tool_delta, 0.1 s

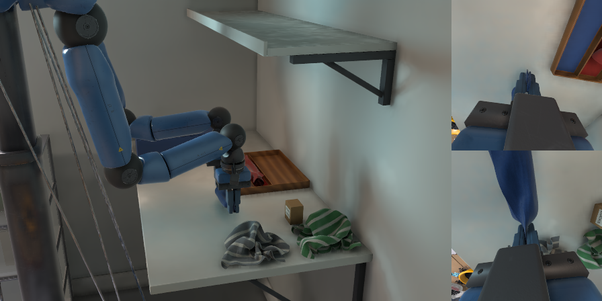R 15 649 1249, 0 100 0, 97 0 22, 8. L -25 649 1426, 0 100 0, 97 0 23, 7. Base. Camera 709, 0 35 94, 100 1 0

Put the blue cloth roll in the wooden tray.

R503501499500500500496 L503500499500500500497 B500500500
